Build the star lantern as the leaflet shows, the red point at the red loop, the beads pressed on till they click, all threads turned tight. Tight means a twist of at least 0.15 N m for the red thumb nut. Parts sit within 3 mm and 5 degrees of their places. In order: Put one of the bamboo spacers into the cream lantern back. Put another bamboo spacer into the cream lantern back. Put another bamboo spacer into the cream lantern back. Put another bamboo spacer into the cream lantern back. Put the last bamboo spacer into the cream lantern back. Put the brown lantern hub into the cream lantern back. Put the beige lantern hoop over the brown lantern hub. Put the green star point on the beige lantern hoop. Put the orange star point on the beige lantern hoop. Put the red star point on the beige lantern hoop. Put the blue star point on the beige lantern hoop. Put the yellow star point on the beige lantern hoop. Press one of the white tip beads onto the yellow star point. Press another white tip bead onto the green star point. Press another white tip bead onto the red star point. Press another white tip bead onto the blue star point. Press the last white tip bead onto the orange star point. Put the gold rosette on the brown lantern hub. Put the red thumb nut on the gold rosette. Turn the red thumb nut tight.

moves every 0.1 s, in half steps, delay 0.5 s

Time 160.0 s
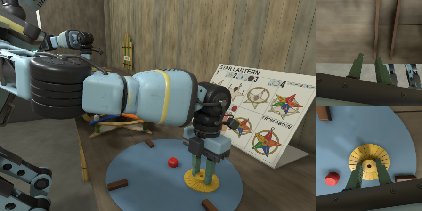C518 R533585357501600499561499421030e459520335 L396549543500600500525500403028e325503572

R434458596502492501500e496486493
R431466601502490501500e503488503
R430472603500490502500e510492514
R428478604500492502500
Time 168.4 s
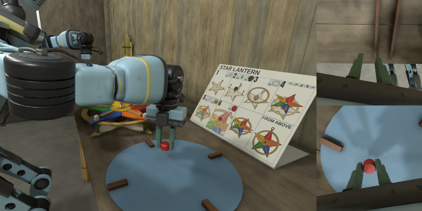C518 R508576385501600499597499474028e456518328 L396549543500600500525500403028e325503572

R447484587500388502500
R447486587500390502500
R447488587500390502500
R447490587500388502500e521496569
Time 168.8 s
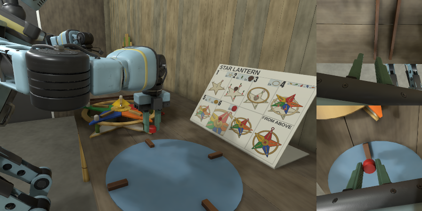C518 R497571403501600500584499554028e460516335 L396549543500600500525500403028e325503572

R447490587500388502500e518494576
R447492587500388502500e515496581
R446494585500390502500e511498582
R448494582502392500500e507496581
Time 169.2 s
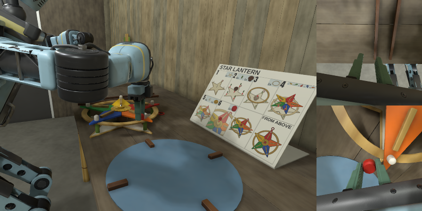C518 R485567421501600500516500599028e466516347 L396549543500600500525500403028e325503572

R453496577502400500500e503494573
R464498558500424500500
R476498539500452500500
R490500517500476502500
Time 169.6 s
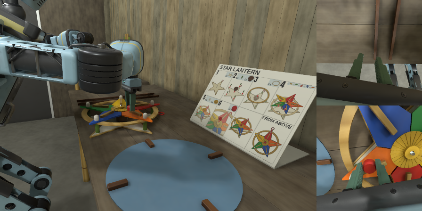C518 R473565440500600500438500578028e470516364 L396549543500600500525500403028e325503572

R497500505
hold
hold
R498504500
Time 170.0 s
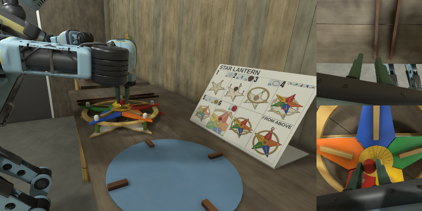C518 R463564456500600500402500519028e470515380 L396549544500600500525500403028e325503572

R496508501502500500500
R498514500
R500518500500508500500
R500514500500550500500
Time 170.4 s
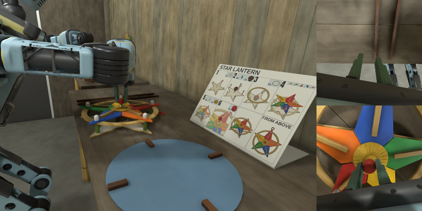C518 R462564458499600500400499508028e470515382 L396549543500600500525500403028e325503572

R500506502500594500500
R499504502500614500500e499506504
R499504502500620500500
R500504500498620500500
